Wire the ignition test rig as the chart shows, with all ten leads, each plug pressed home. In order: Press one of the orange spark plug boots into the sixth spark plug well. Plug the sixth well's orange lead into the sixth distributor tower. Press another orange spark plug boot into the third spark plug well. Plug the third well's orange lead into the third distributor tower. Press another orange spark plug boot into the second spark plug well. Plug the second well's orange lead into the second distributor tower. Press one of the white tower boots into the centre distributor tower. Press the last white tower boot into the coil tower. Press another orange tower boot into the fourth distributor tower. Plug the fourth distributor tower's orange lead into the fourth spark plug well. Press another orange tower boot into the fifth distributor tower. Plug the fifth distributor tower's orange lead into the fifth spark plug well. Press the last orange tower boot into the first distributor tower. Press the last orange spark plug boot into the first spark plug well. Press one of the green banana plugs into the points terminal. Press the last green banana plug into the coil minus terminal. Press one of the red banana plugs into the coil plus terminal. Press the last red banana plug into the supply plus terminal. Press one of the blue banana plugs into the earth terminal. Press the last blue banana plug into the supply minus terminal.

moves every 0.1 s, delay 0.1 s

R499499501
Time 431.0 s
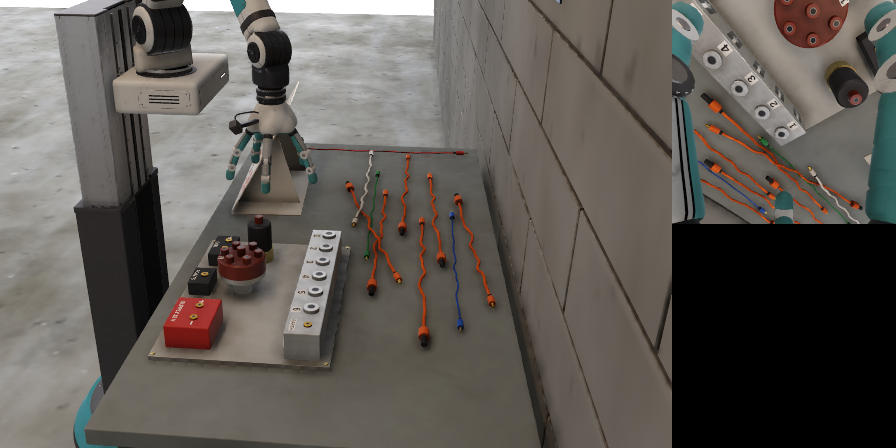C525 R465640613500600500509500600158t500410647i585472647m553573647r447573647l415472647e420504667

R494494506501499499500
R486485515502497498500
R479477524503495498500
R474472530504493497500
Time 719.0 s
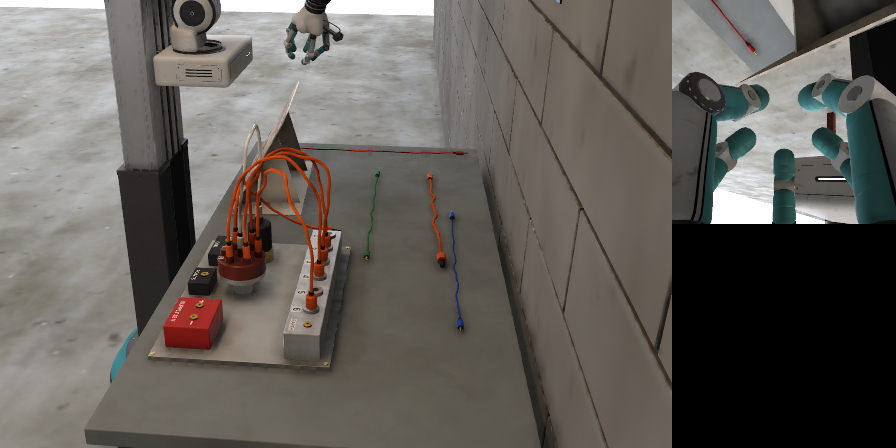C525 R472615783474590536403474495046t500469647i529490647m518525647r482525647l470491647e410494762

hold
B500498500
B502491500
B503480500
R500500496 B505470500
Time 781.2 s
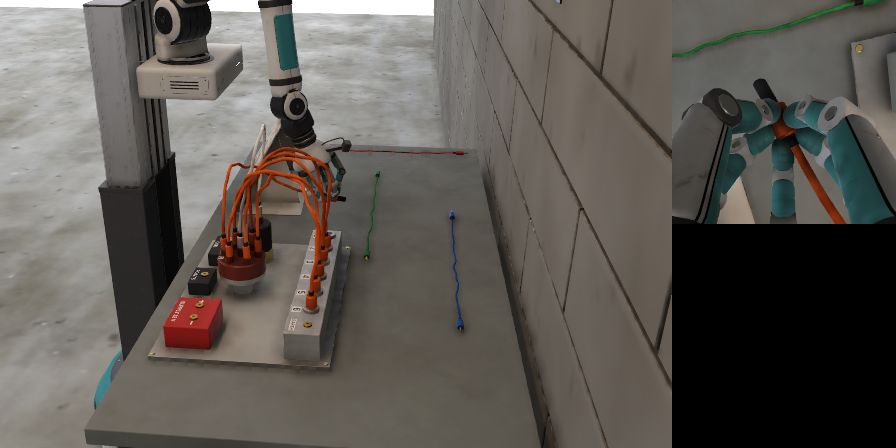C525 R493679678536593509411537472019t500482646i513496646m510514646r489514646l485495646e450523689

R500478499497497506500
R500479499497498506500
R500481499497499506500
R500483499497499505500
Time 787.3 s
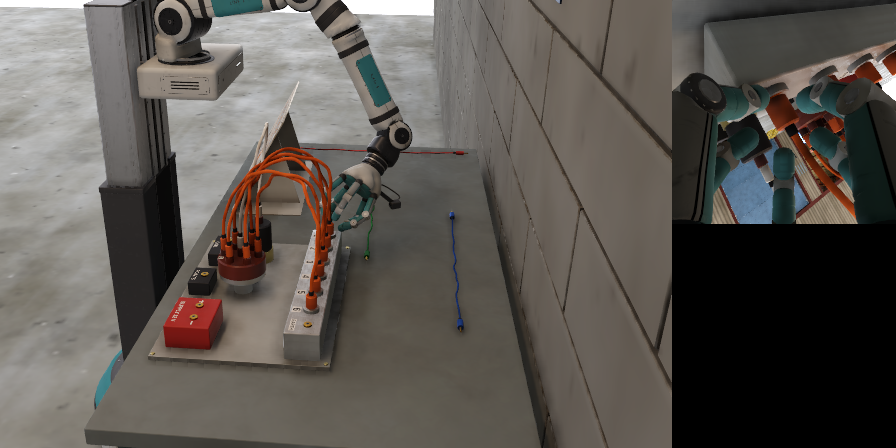C525 R499682648445562444454421459044t500469647i528491647m517524647r483524647l472491647e479558703

R515481516
R509488510
hold
R499499499
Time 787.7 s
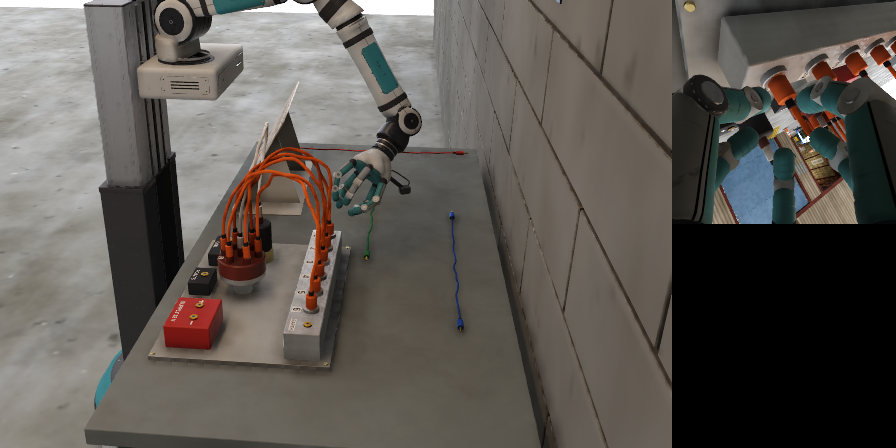C525 R504676654445562444453422459042t500471647i528491647m517524646r483524646l472491647e480556707

hold
hold
hold
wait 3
R503492511501499499500t500504500i497501500m499497500r502497500l503501500
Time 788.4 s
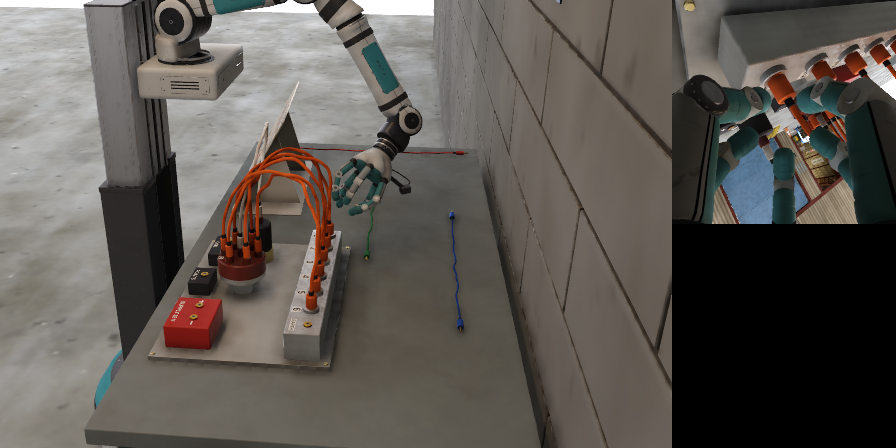C525 R504676654445562444454421459042t500471647i528491647m517524646r483524646l472491647e480556706

R507484524503498498500t500505500i495502500m498496500r503496500l505501500
R509486538507496497500t500505500
R509494547510494496500t500502499i498500499m499499499r501499499l502500499
R509500551511492496500t500505498i494502497m496495497r504495497l506502497
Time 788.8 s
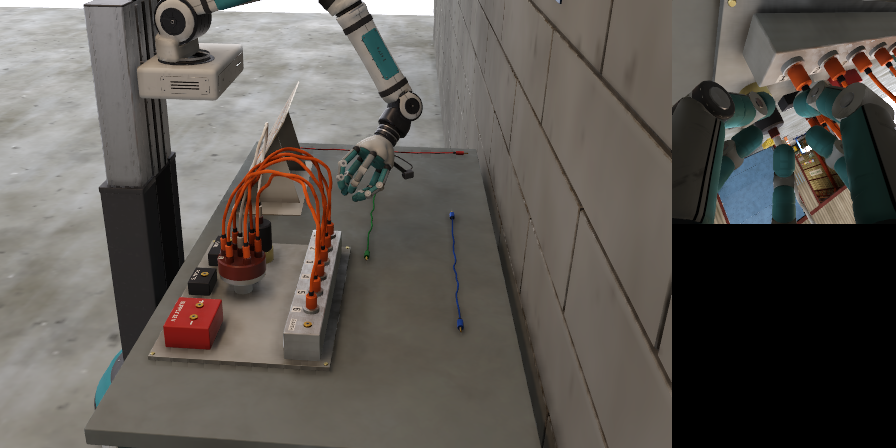C525 R508672666450568446453426451034t500476647i523493647m515520646r485520646l476492647e479549712

R508501551511492495500t500501500i499500500m499500500r500499500l501501500
R507502551511493495500t500501500i499500500m499500500r500499500l501501500
R507502551511493495500t500504498i495502498m497496498r503496498l505502498
R507503550511493495500t500509496i488504494m493490495r507491495l512504494
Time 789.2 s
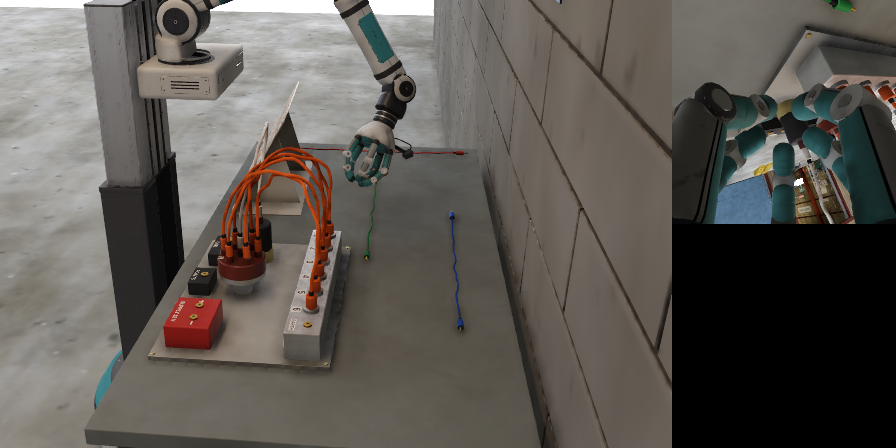C525 R512673691462580453456440434028t500479646i520493645m513518645r487518645l479494645e477540725

R507503550511493495500r507491495
R507504550512493495500t500495502i506498503m503504503r497504503l495498503
R508504550512493495500i510497505
R507504550511492495500l491497505
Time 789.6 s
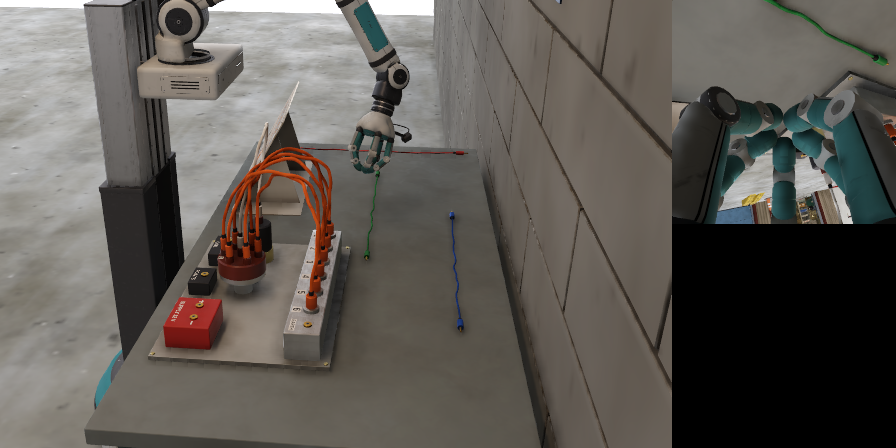C525 R516675713473589463460455420023t500480645i518494645m511516645r489516645l482494645e474536734

R508504550511492495500
R508504550512493495500t500499501m501501501
R507504549512493495500
R507505549512492495500
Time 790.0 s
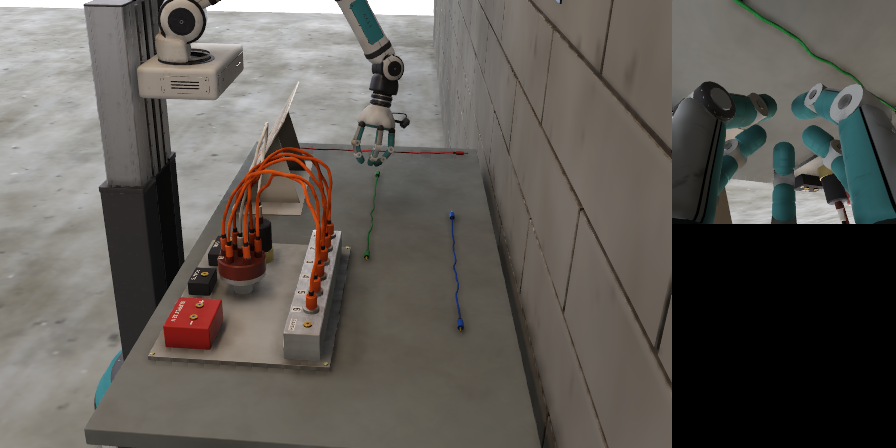C525 R520677733482595473466469411030t500477646i522493646m514519647r487518646l479493647e473534740

R507505549511492495500
R507506549511493495500
R507506549512493495500
R507507549512492495500
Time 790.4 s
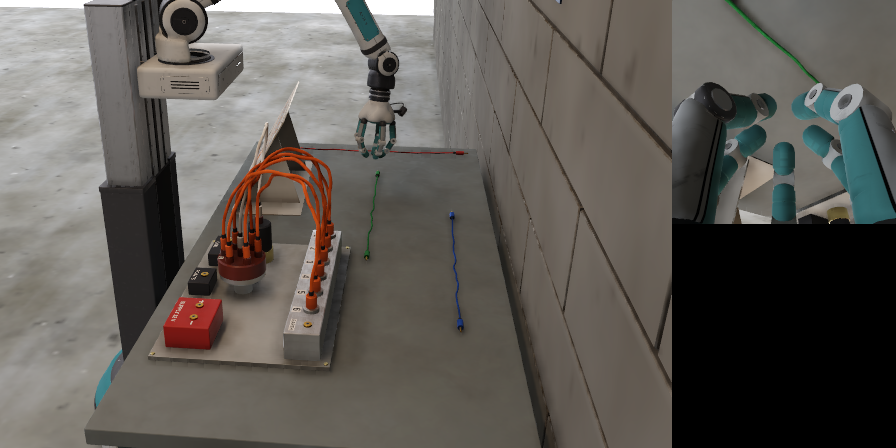C525 R523680756491599487475485404030t500477647i522493646m514519647r486519646l479493647e471534748

R508508549512492495500
R508510548512493495500
R507513545511493495500
R505521533508495496500
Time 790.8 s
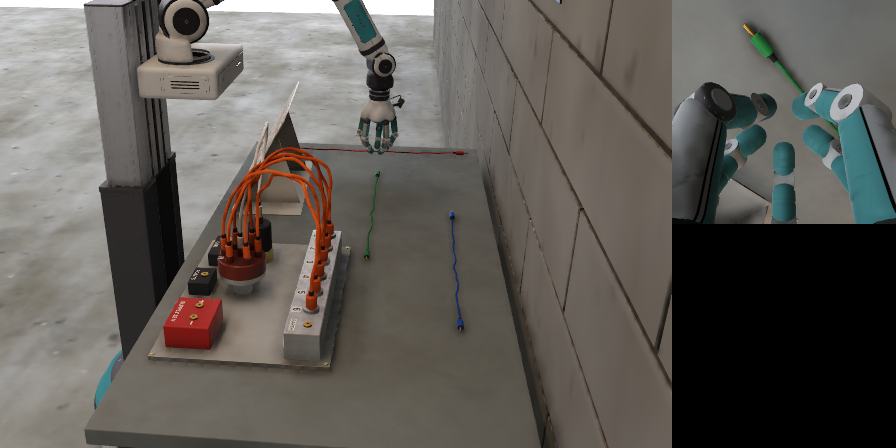C525 R527685780499600505488504401030t500477647i522493646m514519647r486519646l479493647e472539757

R503525519505497498500
R501518508503498499500
hold
hold
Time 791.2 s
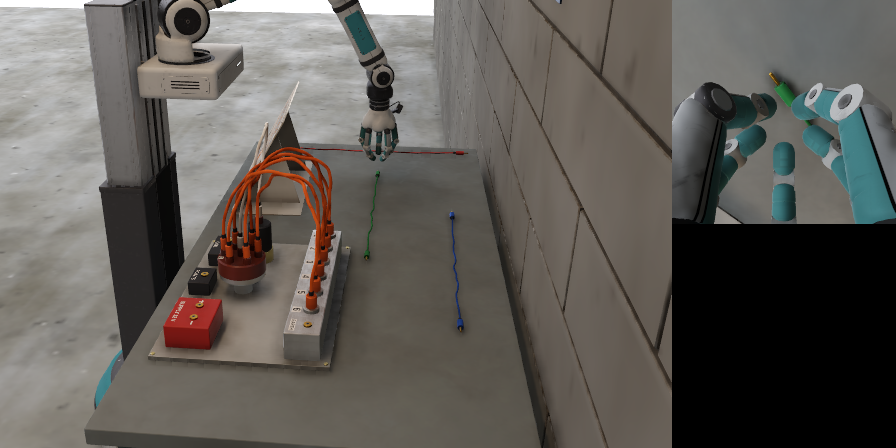C525 R528692786501600509491509401030t500477647i522493646m514519647r486519646l479493647e474545759

hold
hold
hold
R500514500501500500500
R500527500
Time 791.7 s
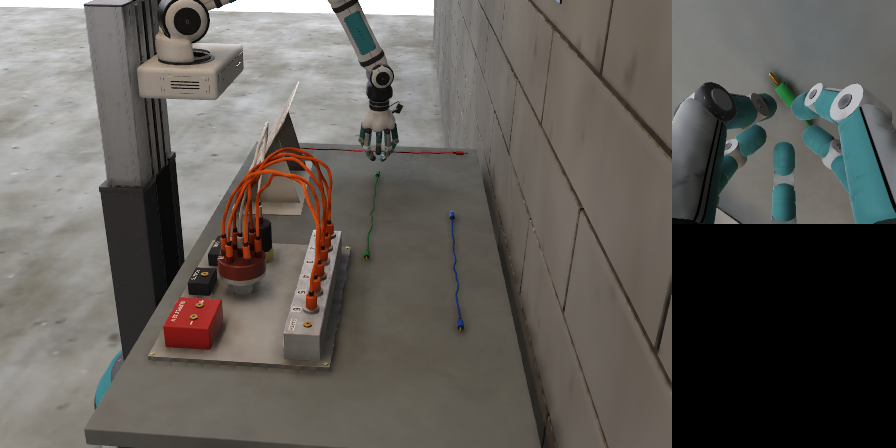C525 R528692785501600509491509401030t500477647i522493646m514519647r486519646l479493647e474545759

R499529500
R499521501
R499515500
R499510499
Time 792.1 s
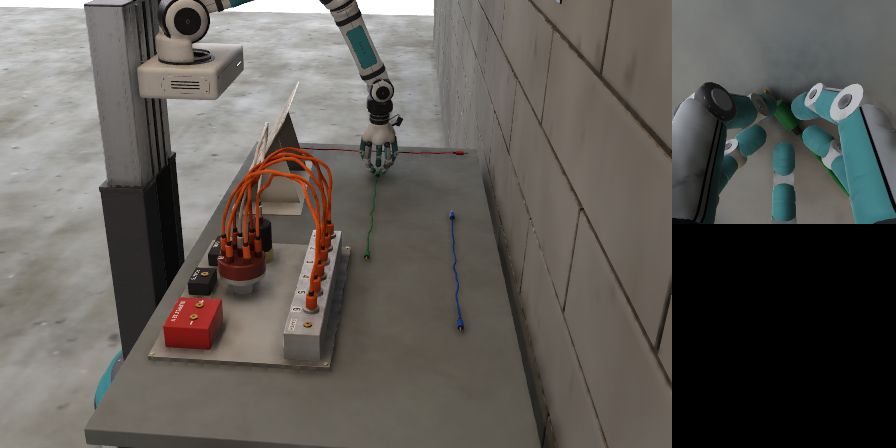C525 R529703786501600510491510401030t500477647i522493646m514519647r486519646l479493647e478554761

R499506499
R499503500
R499502499
Rt500502500i499500500m499498500r501499500l502501500
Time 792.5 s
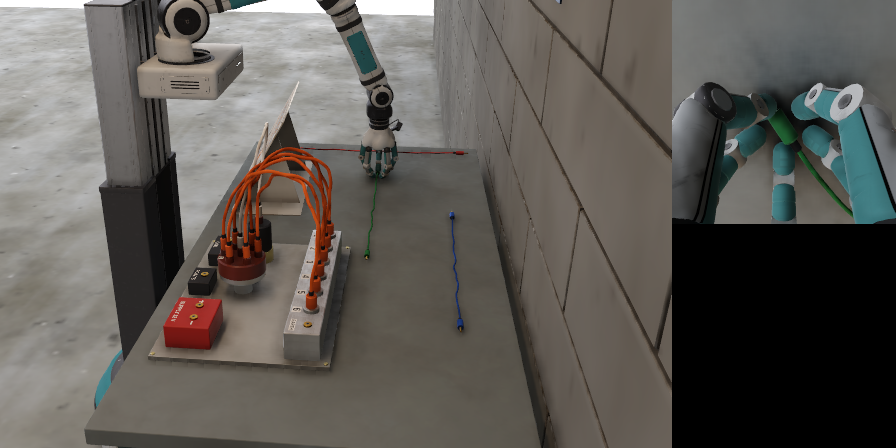C525 R529706786501599510491510401030t500477646i522493646m513519647r486519646l479493647e478557761

R499502500t500505500i496501500m498496500r503497500l505502500
R498502500501500500500m498496500
R497502498506500500500t500499500i496501500m497496500r503496500l505502500
R497502496511500500500i496501500m500500499r503496500l505502500
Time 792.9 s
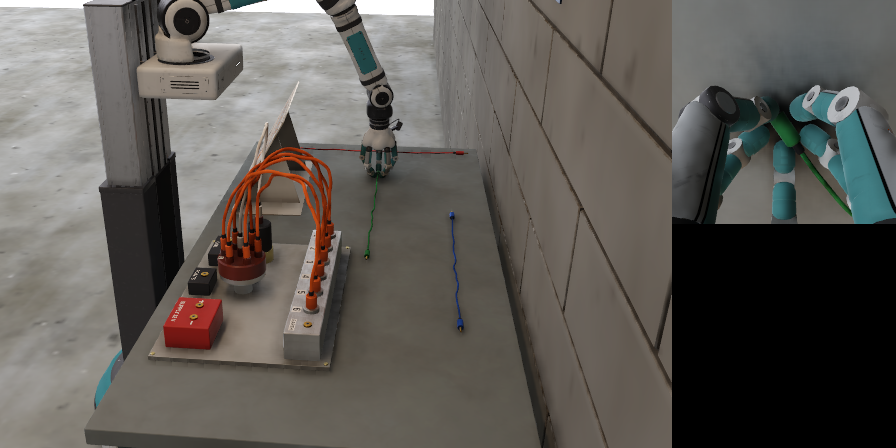C525 R529706787501599512491512401024t500480647i519494646m512517647r488517647l483495647e479557760

R497502496514500499500i496501500m500501500r500501500l505501500
R498502496515500499500i496501500l506501499
R498501495517500499500i496502500l506502500
R497501494519500498500i496502500l501500499
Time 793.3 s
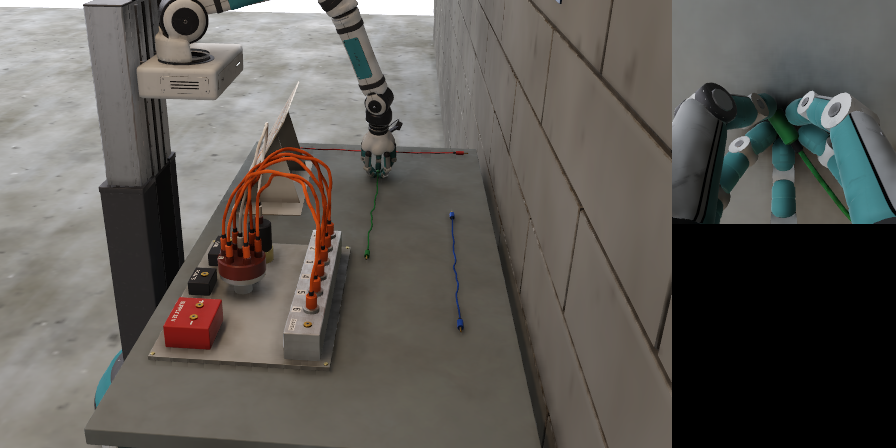C525 R529706786502596529491529405023t500477647i515495646m512514645r489514645l487496647e480557754

R497501494519500498500i499500500r499502501l502501499
R498501494518500498500t500509496i489503493m494494496r506493496l513504492
R498501495513500499500t500516492i479507485m488486489r512485489l523508484
R498500498507500499500t500521488i473509479m483480483r516480483l530509477
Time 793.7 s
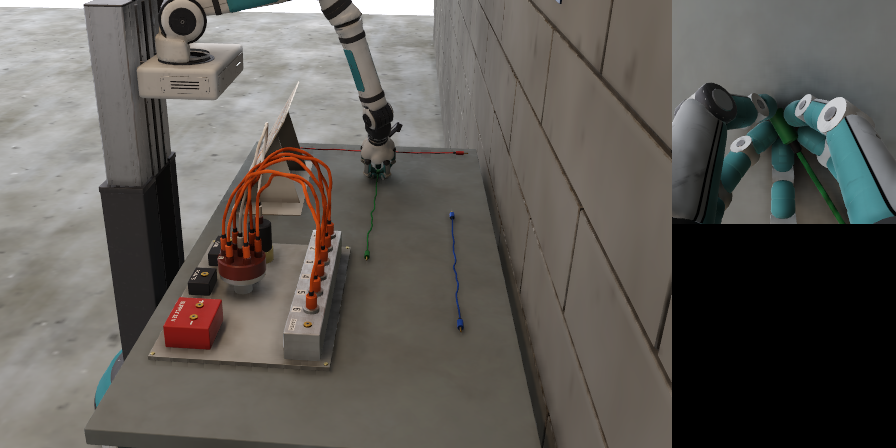C525 R529706784505584555492555417019t500480646i513496646m512512644r490512644l489497647e484561743

Rt500516491i473509479l529509477
Rt500511493i473508478r515483484l529509476
R499499499i473508479m484483485
Rm484484485l529509477
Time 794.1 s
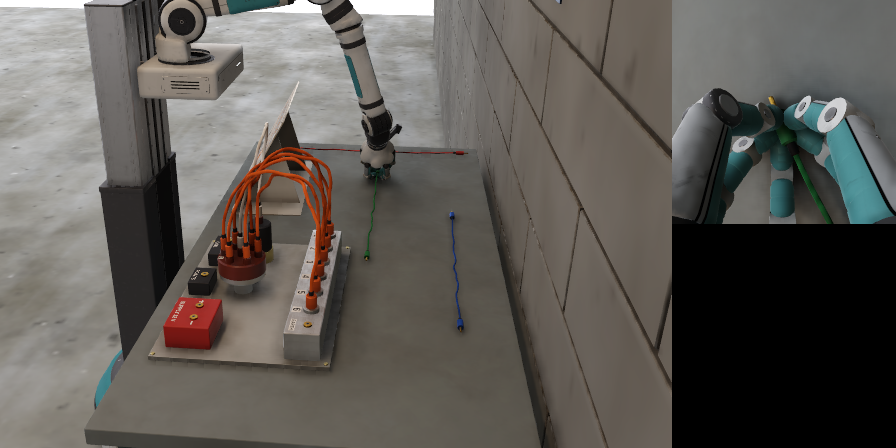C525 R528706784505582557493558419012t500486643i512496645m510510643r491510643l490497646e484561742

Rr516484485l528509478
hold
R499498499
R499495499t500510494m483484485l529509477
R499491499
R499485499
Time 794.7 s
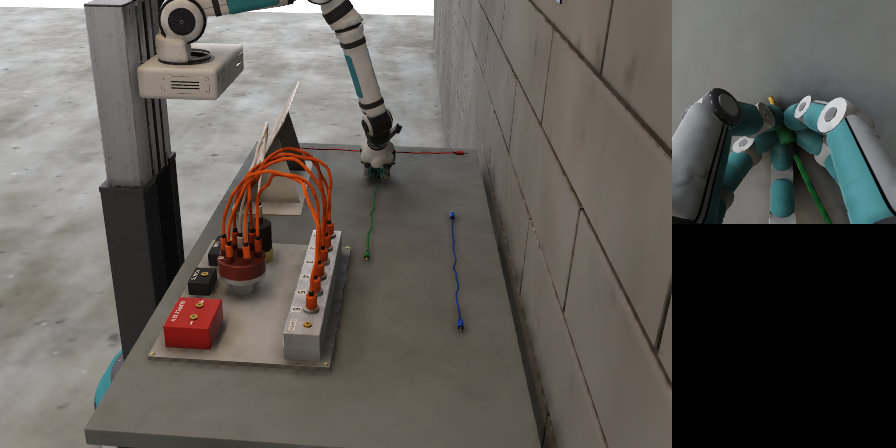C525 R528706784505582558493558419012t500486643i512497645m510510643r491510643l490497646e484561742

R499480499
R499475500
R498474500i473509479r517485485l528510477
R499483500
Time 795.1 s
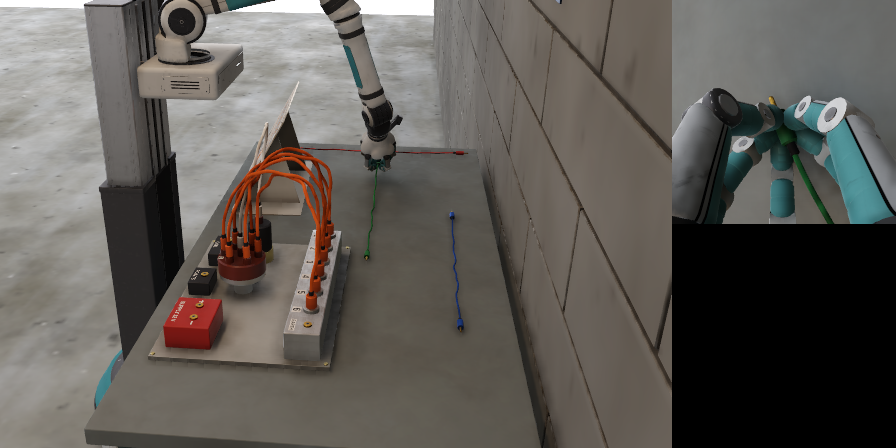C525 R528696784506582557493558419012t500486643i512497645m510510643r491510643l490497646e481552742

R499494499m482485485l529510476
Rt500509495l530510475
hold
Rl529510476
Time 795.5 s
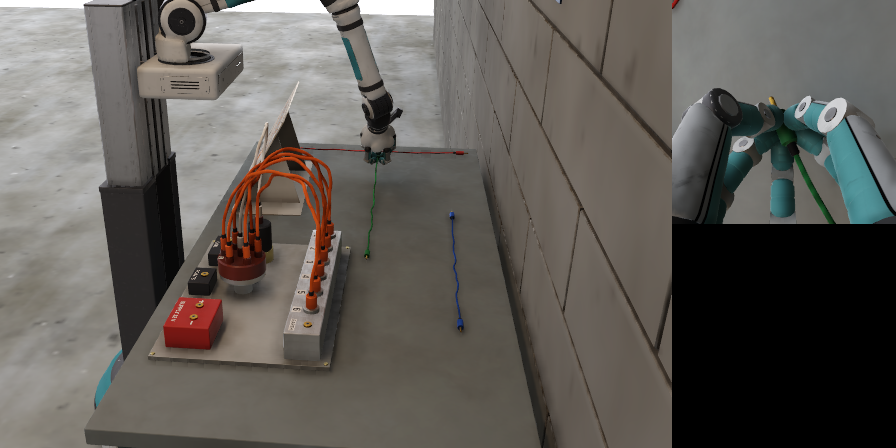C525 R528694784505582557493558419012t500486643i512497645m510510643r491510643l490497646e481551742

R499496498r518485485
R497483494499497499500
R495470489498493498500r518485484l530510475
R492464483497488497500
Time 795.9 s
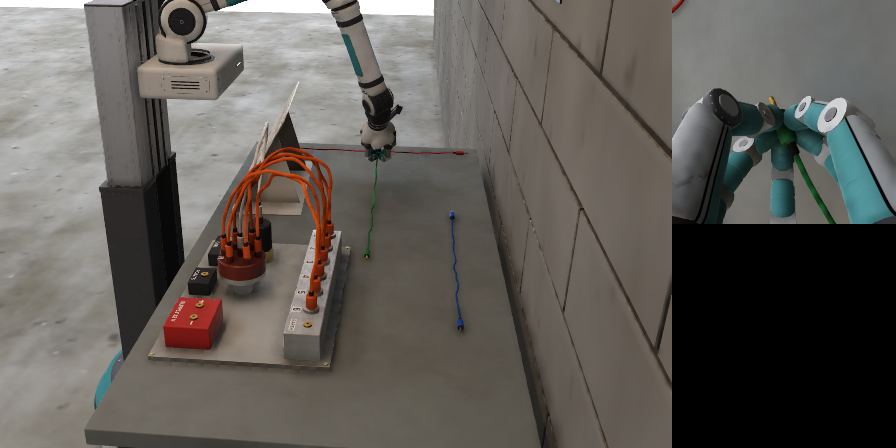C525 R528687782504582557498557418012t500486643i512497645m510510643r491510643l490497646e479545740

R490464477496484496500m481485485
R490464474496482495500t500508495
R490465473496482495500
R489466472496482495500i473509478m481485484
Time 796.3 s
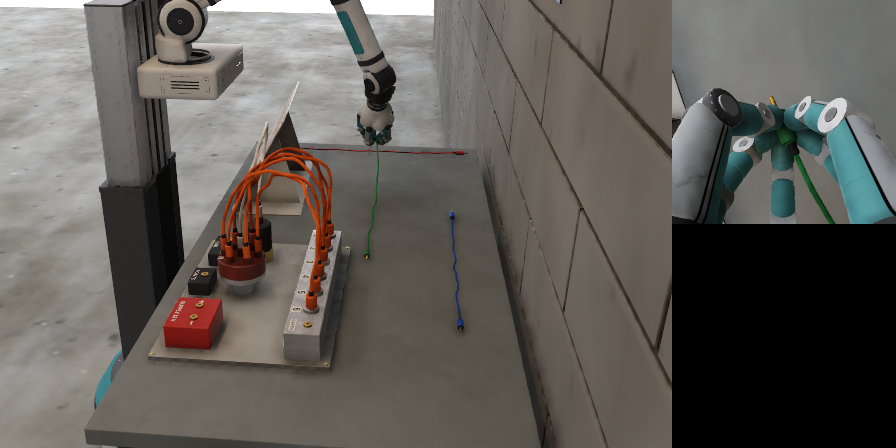C525 R524672771497585552522551417012t500486643i512497645m510511643r491510643l490497646e472532735

R489466473496481495500t500508496r519485484
R489466472495481495500
R488467472495482495500l530510474
R488467472496482495500
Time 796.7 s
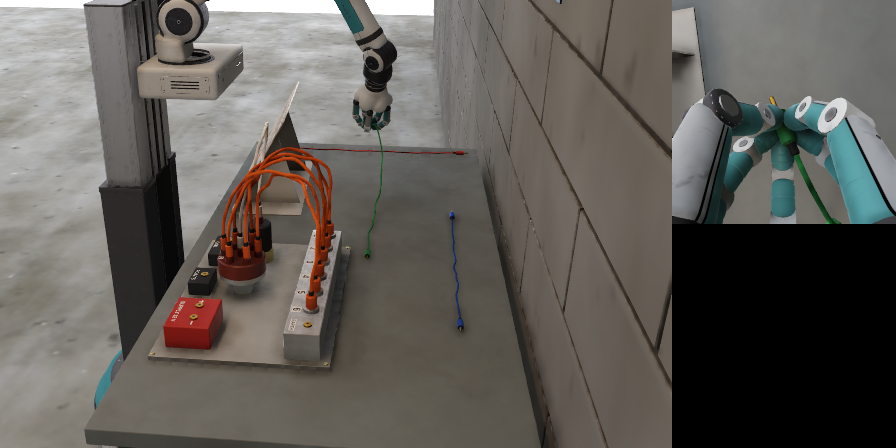C525 R520660761492589545545544422012t500486644i512497645m510511643r491510643l490497646e465523732

R488466472496481495500
R489466472495481495500r519485483
R488467472495482495500
R488467472495482495500t500507496m480485483
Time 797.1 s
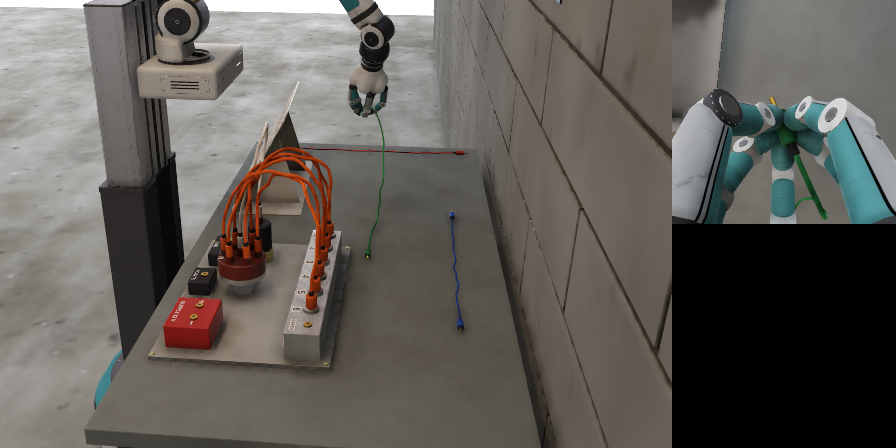C525 R514644748488593536570534437012t500486644i512497645m510511643r491510643l490497646e452511728

R489467472495482495500r520485483
R489466472495482496500
R488466472496482496500l530511474
R488467472496481495500
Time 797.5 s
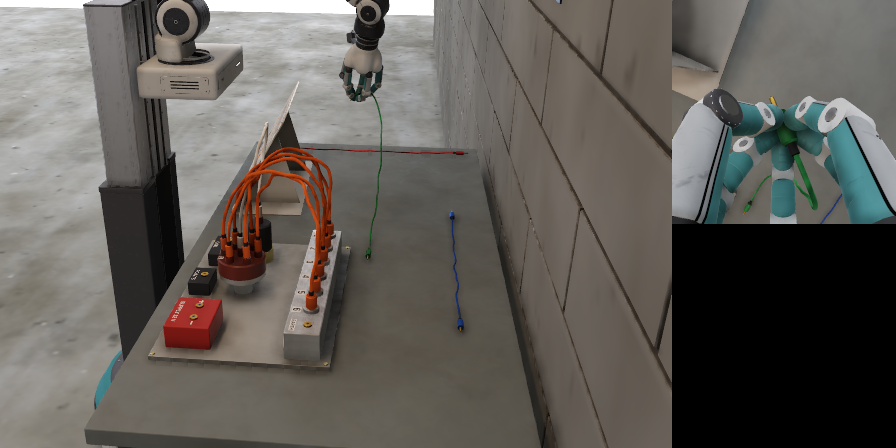C525 R510630736487596526586524456012t500486644i512497645m510511643r491510643l490497646e440504727

R488467472495481495500
R488467472495482495500
R488467472495482495500t500506497
R488467471495482495500
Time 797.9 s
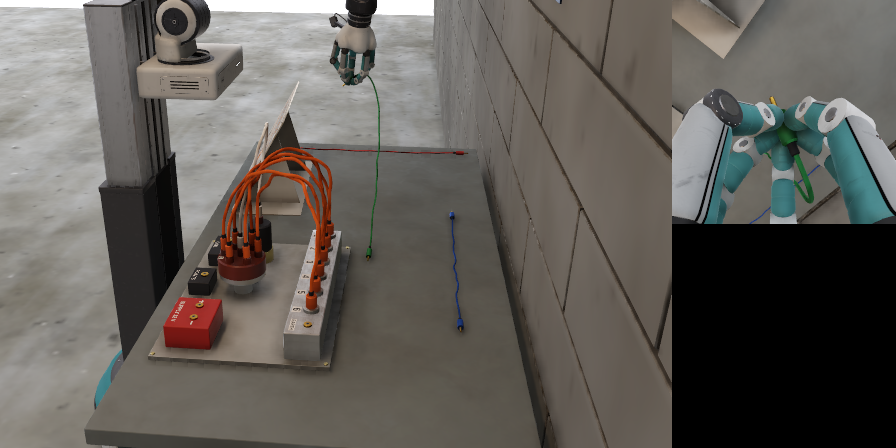C525 R505616724489598516597514480012t500486644i512497645m510511643r492510643l490498646e428498727

R488467472496482495500i472508478m479485483
R488467472496482495500
R487467472495482495500r521485483
R487467472495482495500
